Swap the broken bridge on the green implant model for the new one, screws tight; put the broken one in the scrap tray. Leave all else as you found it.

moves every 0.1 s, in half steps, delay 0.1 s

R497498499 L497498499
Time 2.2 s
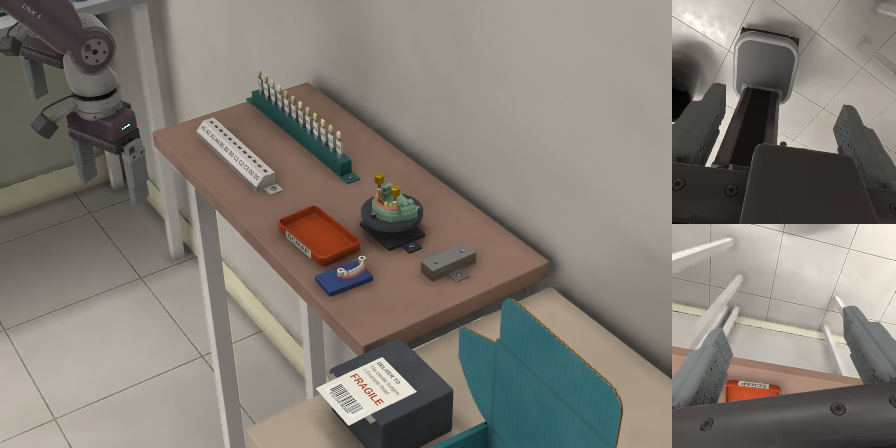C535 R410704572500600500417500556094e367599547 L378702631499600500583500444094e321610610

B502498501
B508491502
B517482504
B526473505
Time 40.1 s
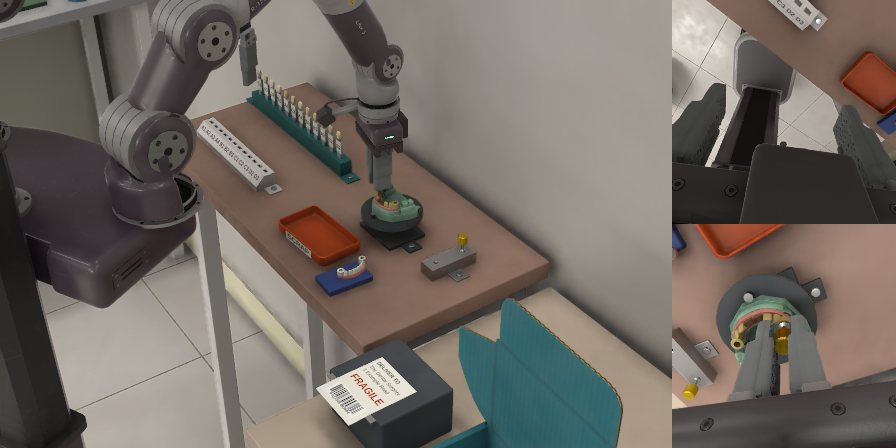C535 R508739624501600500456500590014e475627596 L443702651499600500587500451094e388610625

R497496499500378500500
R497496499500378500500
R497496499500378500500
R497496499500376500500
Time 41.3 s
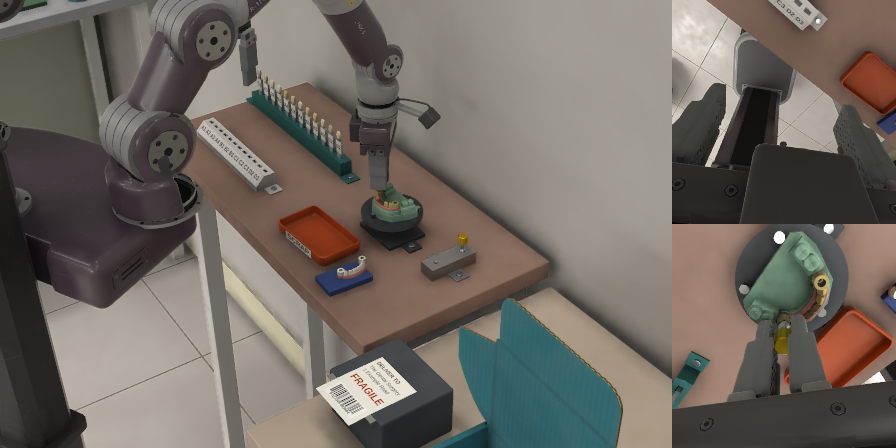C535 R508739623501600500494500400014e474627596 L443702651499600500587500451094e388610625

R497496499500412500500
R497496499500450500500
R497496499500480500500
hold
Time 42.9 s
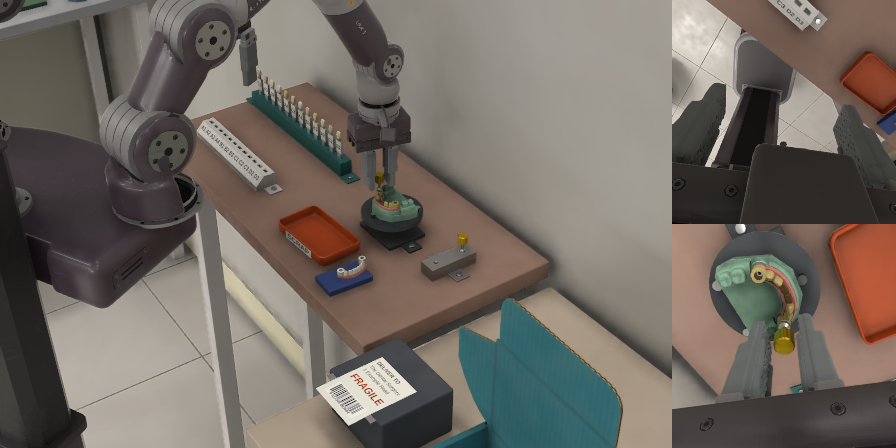C535 R508739624500600500402500479025e474627596 L443702651499600500587500451094e388610625

R497498499500622500500
R497498499500622500500
R496498498500622500500
R496498498500622500500
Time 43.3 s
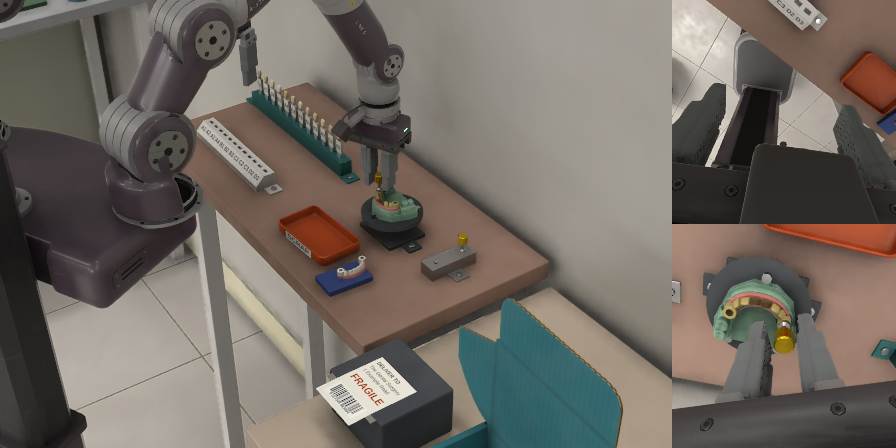C535 R508739624500600500422500562025e474627596 L443702651499600500587500451094e388610625

R497498499500622500500
R497496499500622500500
R497498499500622500500
R497498499499624498500
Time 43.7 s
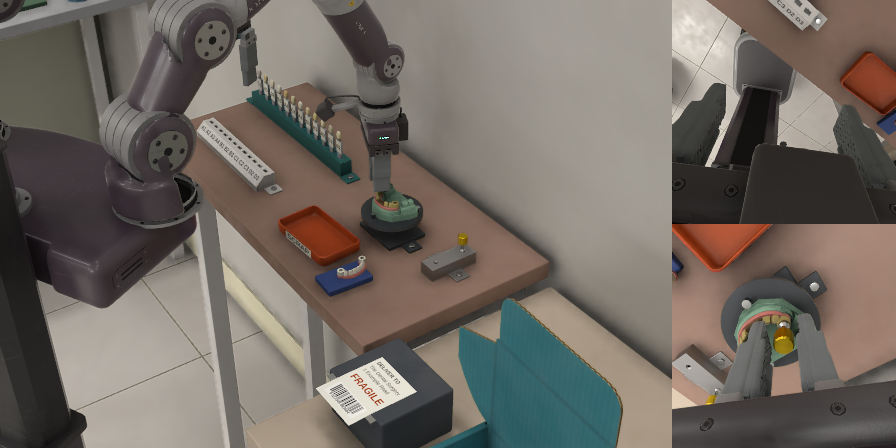C535 R508739623500600500497500600025e474627596 L443702651499600500587500451094e388610625

R497498499499622498500
R496496500500622500500
R497496499500622500500
R496498498500622500500
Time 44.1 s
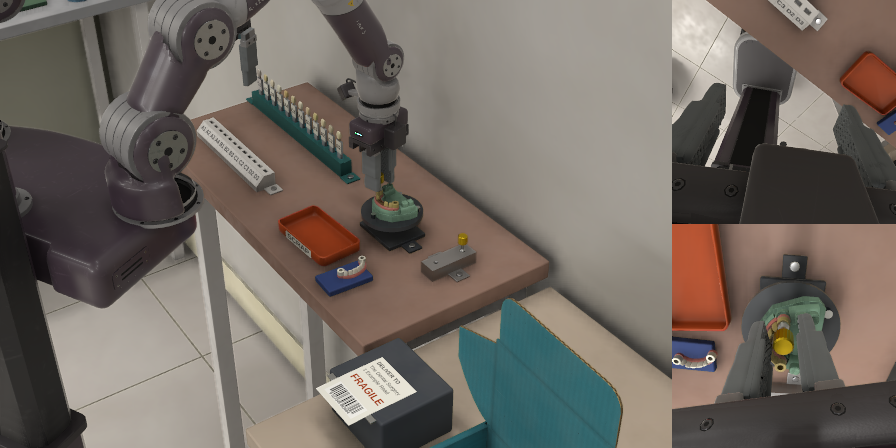C535 R508739624500600500575500566025e474627596 L443702651499600500587500451094e388610625

R496498498500622500500
R497498499499620498500
R497498499499620498500
R497498499500608500500
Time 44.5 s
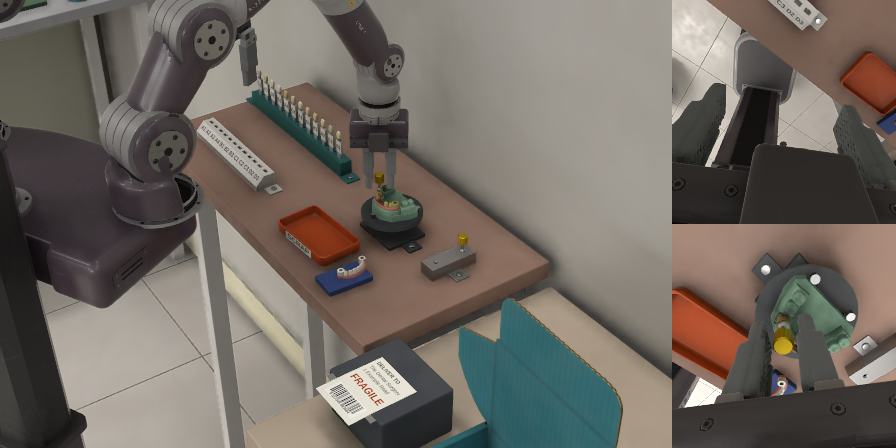C535 R508739623500600500599500484025e474627596 L443702651499600500587500451094e388610625

R497498499500588500500
R497498499500552500500
hold
hold
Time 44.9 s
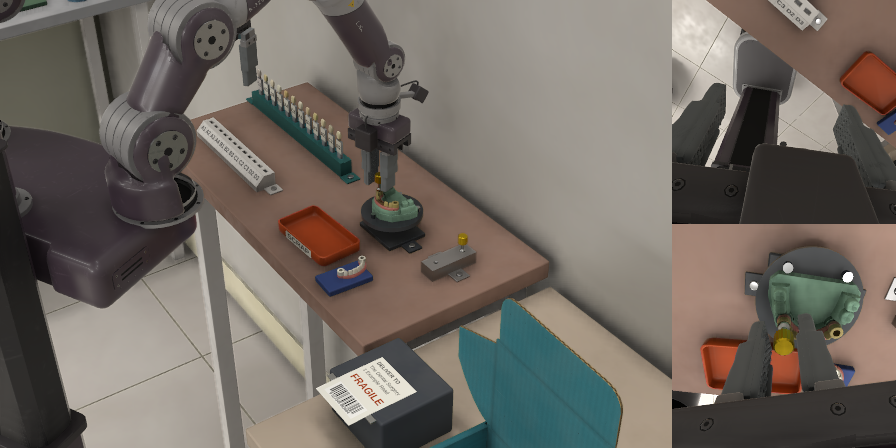C535 R508739624500600500578500437025e474627596 L443702651499600500587500451094e388610625

hold
R497498499499468498475
R497498499499434498500
R497496499502406499500
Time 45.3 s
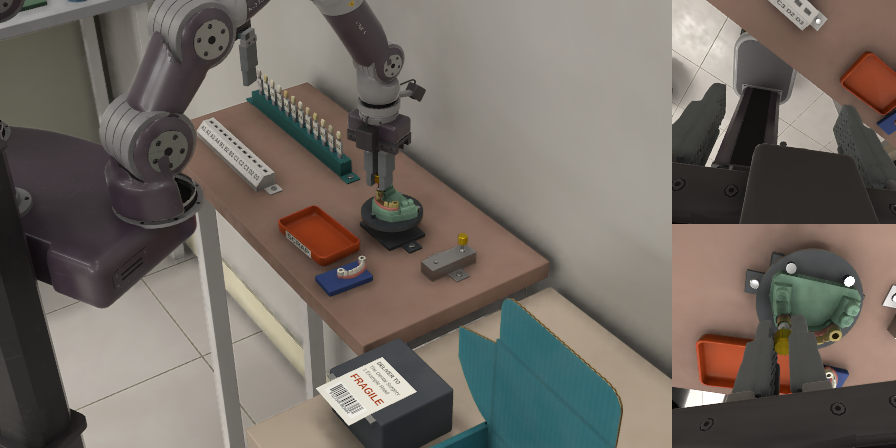C535 R508739624500600500586500449014e474627596 L443702651499600500587500451094e388610625

R497496499500390500500
R497496499500380500500
R497496499501376502500e507496503 Le500500500
R497496499501376502500
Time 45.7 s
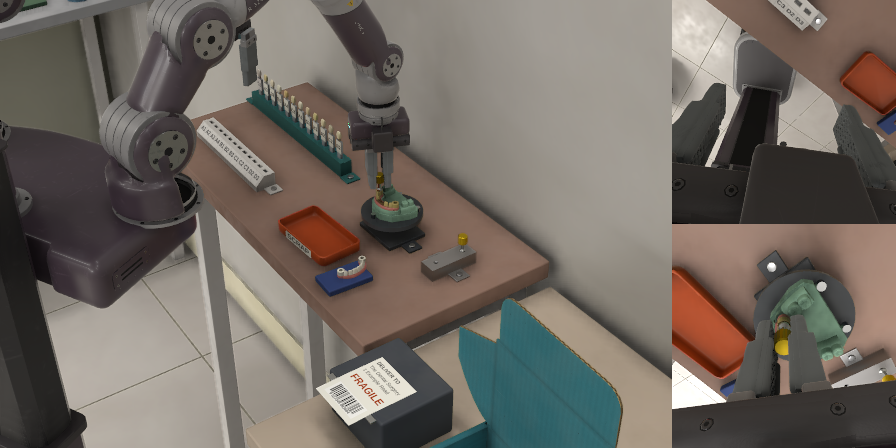C535 R508739624501600500597500525014e474627596 L443702651499600500587500451094e388610625

R497496499501376502500
R497496499501376502500
R497496499501380502500
R497496499501378502500
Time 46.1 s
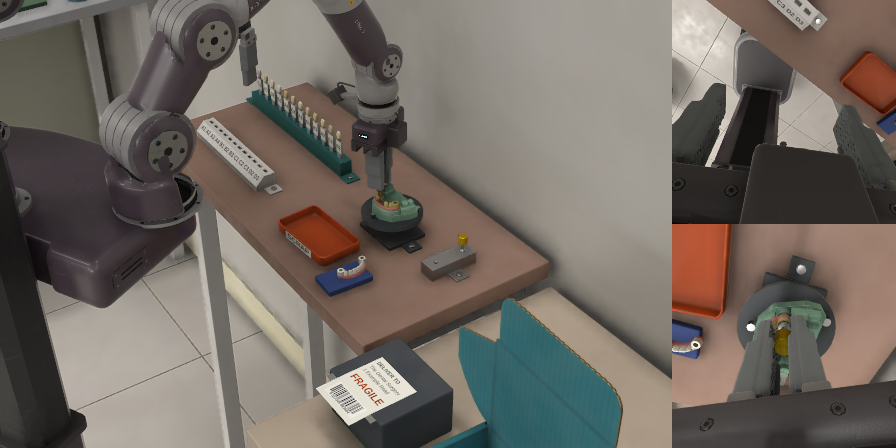C535 R508739624501600500541500591014e475627596 L443702651499600500587500451094e388610625

R497496499500378500500
R497496499500378500500
R497496499500378500500
R497496499500378500500
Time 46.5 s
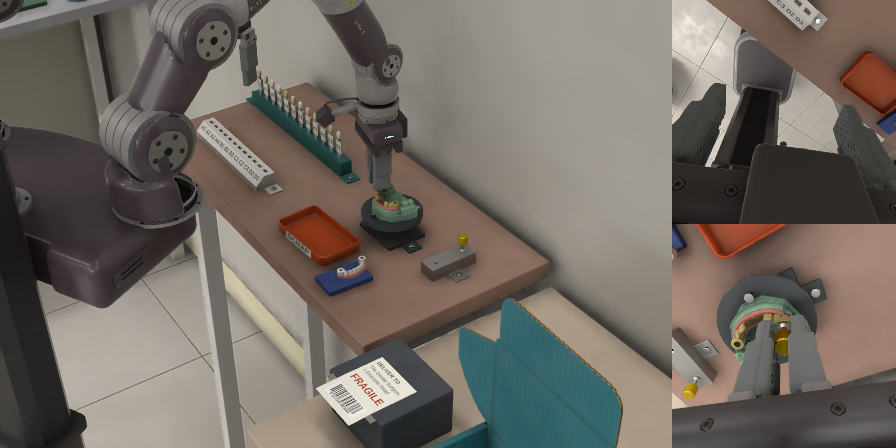C535 R508739623501600500457500590014e474627596 L443702651499600500587500451094e388610625

R497496499500376500500
R497496499500378500500
R497496499500378500500
R497496499500380500500
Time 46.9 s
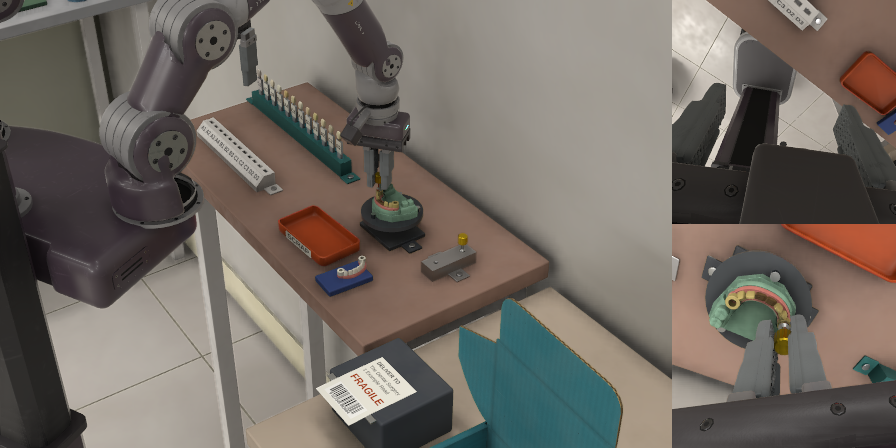C535 R508739623501600500403501524014e474627596 L443702651499600500587500451094e388610625

R497496499500378500500
R497496499500376500500
R497496499500376500500
R497496499500378500500
